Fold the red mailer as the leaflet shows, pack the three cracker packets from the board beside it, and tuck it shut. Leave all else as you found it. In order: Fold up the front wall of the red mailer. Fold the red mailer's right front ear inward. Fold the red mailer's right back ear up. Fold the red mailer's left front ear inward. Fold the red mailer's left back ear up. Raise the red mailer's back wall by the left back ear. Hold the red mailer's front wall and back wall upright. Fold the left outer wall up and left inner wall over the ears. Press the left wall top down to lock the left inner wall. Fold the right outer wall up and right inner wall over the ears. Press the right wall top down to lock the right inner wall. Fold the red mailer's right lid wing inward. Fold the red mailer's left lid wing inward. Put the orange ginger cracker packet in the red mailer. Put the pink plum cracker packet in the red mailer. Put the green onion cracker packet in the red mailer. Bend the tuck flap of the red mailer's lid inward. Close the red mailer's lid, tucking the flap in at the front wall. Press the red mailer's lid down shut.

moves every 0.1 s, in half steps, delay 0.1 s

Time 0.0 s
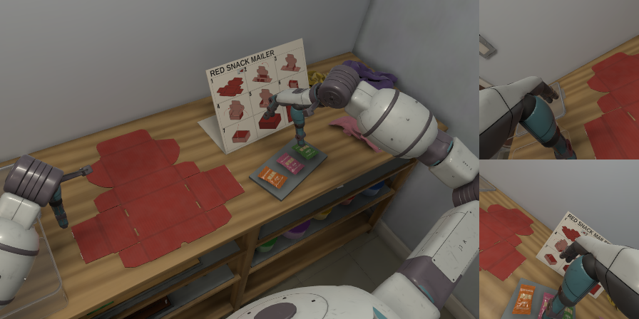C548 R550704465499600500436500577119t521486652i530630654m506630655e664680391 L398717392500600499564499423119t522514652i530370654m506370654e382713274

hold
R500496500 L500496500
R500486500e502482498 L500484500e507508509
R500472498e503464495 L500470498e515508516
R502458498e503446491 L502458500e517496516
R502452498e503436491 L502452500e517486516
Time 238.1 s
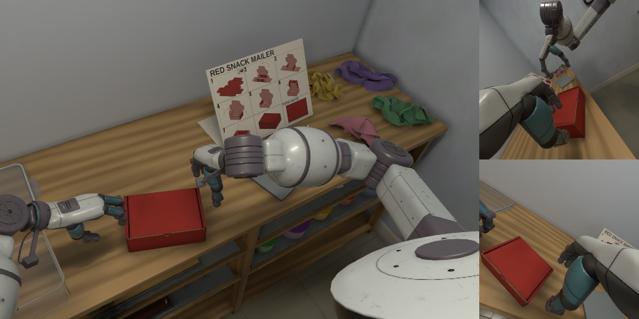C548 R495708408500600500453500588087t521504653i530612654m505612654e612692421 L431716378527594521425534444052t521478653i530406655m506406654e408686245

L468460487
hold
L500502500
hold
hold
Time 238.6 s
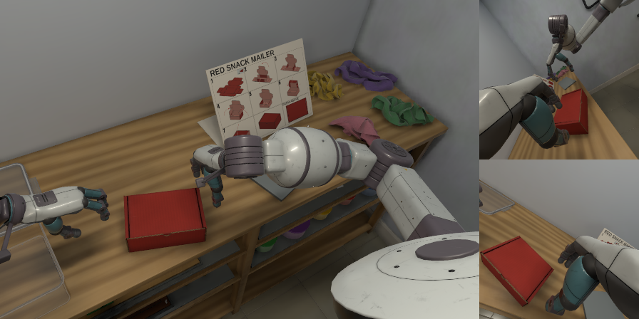C548 R495708408500600500453500588087t521504653i530612654m505612654e612692421 L427711376527594520425534444052t521478653i530406655m506406654e407683245

hold
hold
L500502500
hold
hold
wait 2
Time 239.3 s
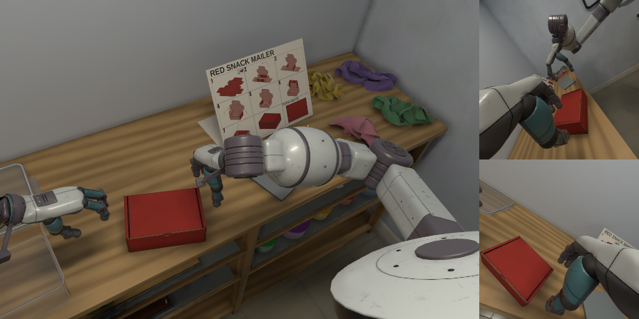C548 R495708408500600500453500588087t521504653i530612654m505612654e612692421 L427711376527594520425534444052t521478653i530406655m506406654e407683245

hold
hold
hold
hold
hold
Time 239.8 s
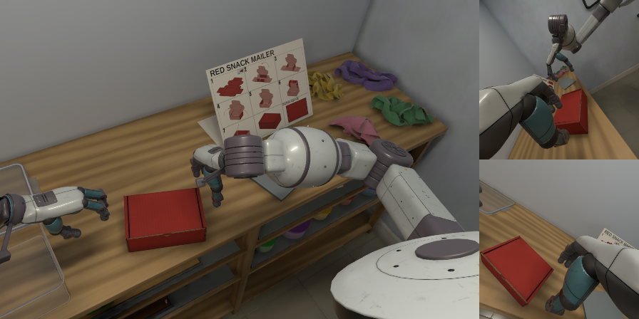C548 R495708408500600500453500588087t521504653i530612654m505612654e612692421 L427711376527594520425534444052t521478653i530406655m506406654e407683245

done
